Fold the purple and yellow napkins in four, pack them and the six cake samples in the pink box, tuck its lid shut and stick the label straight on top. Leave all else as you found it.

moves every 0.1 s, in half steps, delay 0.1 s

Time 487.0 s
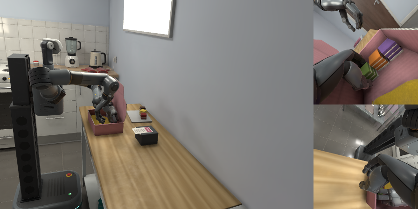C519 R439636551536593507407535508027t517525623i525568624m506568624r485569621e375567501 L444665598529594483460528587039t516482623i526427625m506426624r487459561e378620705

Lt500501500i500501500m500501500
L498500504i500499500m500499500
Lt500502500i500498500m500498500
Lt500503500i500497500m500497500
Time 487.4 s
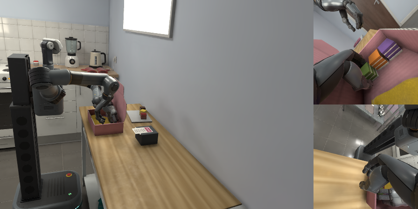C519 R439636551536593507407535508027t517525623i525568624m506568624r485569621e375567501 L443665599529594483460528587041t516483623i526427625m506426624r487459561e378620706

Lt500503500i500497500m500497500
Lt500505500i501494500m500495500r500500502
Lt501502500r500501504
Lr500501504
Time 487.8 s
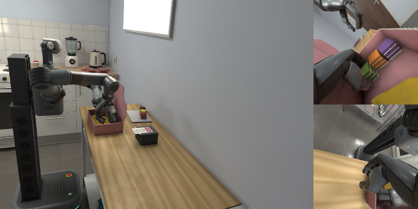C519 R439636551536593507407535508027t517525623i525568624m506568624r485569621e375567501 L443665599529594483460528587049t516487623i526422625m506421625r487459562e378620706

Lr500501503
Lr500500502
L500496500493500497500
L499494503486500493500
L499492506480500492500
